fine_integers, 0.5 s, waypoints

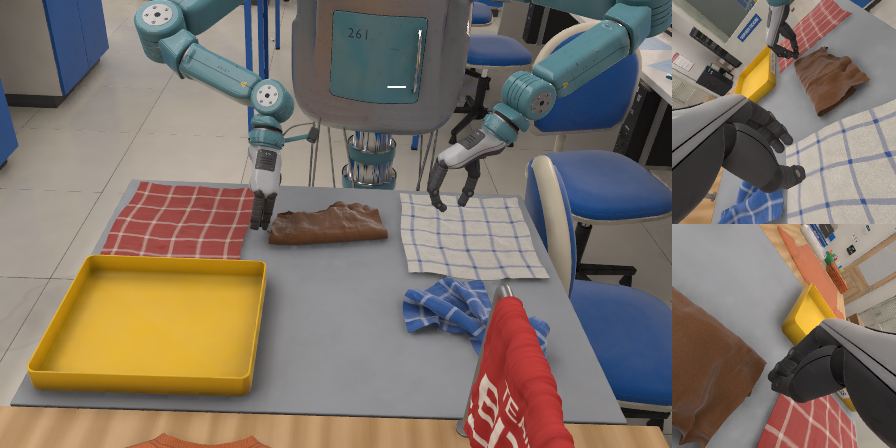R 520 -167 38, 6 -13 -99, 99 13 5, 0, tips 12 42 123, 22 48 125, 5 53 125. L 477 172 103, 10 -1 -100, -45 89 -5, 30, tips 15 -24 124, 21 -69 125, 4 -69 125. Base. Camera 1446 62 685, -82 -8 -56, -13 99 5
52025,-16721,3809,19908,22504,-874,0,1221,4244,12333,2155,4808,12486,456,5309,12479,47702,17200,10261,-7111,29632,-463,2970,1509,-2443,12410,2065,-6926,12497,396,-6901,12532,0,0,0

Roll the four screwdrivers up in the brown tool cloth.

51432,-15376,6093,19538,23389,-601,9600,1474,-1275,12212,2181,10625,12328,367,10658,12514,47705,17201,10259,-7112,29633,-464,2991,1492,-2406,12431,2062,-6933,12495,397,-6873,12520,-9,20,0
